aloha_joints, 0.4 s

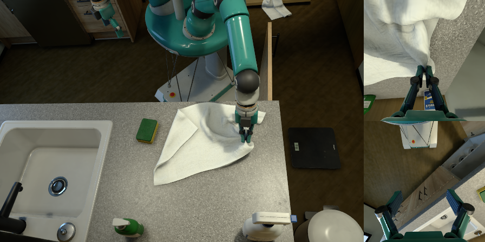R joints -42 36 77 -15 81 46, 435 59 1078, 0 0 -100, 0 100 0, 96. L joints 59 27 72 -9 44 -18, 359 728 935, 23 26 -94, -64 77 6, 6. Torso joints 516. Camera 701 983 1821, -22 -46 -86, -75 64 -15
[1.021, 0.468, 1.259, -0.149, 0.769, -0.308, 0.06, -0.730, 0.632, 1.336, -0.261, 1.419, 0.802, 1.00, 0.516]

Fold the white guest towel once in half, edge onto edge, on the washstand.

[1.037, 0.399, 1.221, -0.168, 0.690, -0.312, 0.00, -0.730, 0.632, 1.336, -0.261, 1.418, 0.802, 1.00, 0.516]
